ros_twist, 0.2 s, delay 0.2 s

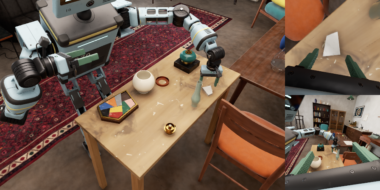R 470 -167 1260, 4 100 -7, 94 -2 34, 110. L 568 495 823, 0 0 -100, -66 -75 0, 77. Base. Camera 1126 -442 1725, -56 45 -70, 62 78 0

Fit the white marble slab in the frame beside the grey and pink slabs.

right_twist: {linear: {x: 0.000, y: 0.000, z: 0.000}, angular: {x: 0.00, y: 0.00, z: 0.00}}
right_gripper: {position: 0.110}
left_twist: {linear: {x: 0.000, y: -0.003, z: -0.038}, angular: {x: 0.00, y: 0.00, z: 0.00}}
left_gripper: {position: 0.077}
cmd_vel: {linear: {x: 0.000, y: 0.000}, angular: {z: 0.00}}
